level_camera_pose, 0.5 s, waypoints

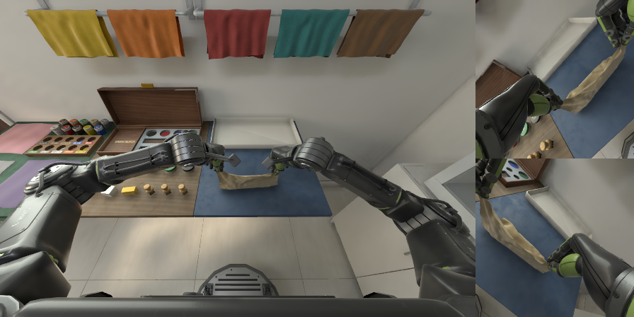R 138 464 348, 0 100 1, -22 -1 98, 0, tips 15 41 125, 23 51 126, 4 50 127, -12 47 122, -28 49 109. L -69 450 345, 0 100 0, -26 0 -97, 0, tips 15 -48 124, 24 -49 125, 5 -45 125, -13 -47 122, -28 -49 109. Base. Head 0 49. Camera 1404, 0 75 66, 100 0 0
R535616337500600501478499598000t500500500i500500500m500500500r500500500l500500500 L483612336500600500474500403000t500500500i500500500m500500500r500500500l500500500 B500500500 E500500

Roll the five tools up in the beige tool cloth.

Rt503523491i497486494m500492496 Lt502481492i495512495m500504498
